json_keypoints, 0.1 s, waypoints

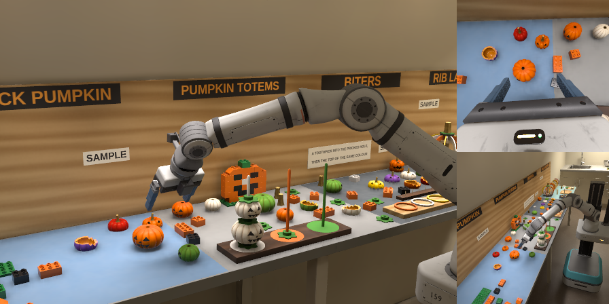R 642 -508 936, 4 -59 -81, -100 -8 0, 99. Base. Camera 1152 578 1334, -52 -82 -22, -84 54 1
{"arm": {"points": [636.6, -437.1, 1032.8, 701.2, -503.4, 935.9, 582.4, -512.4, 936.1]}, "base": [0.0, 0.0, 0.000]}

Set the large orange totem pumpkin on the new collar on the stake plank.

{"arm": {"points": [659.6, -474.7, 1004.2, 726.0, -540.1, 907.9, 607.3, -551.4, 907.6]}, "base": [-0.4, 0.0, 0.000]}
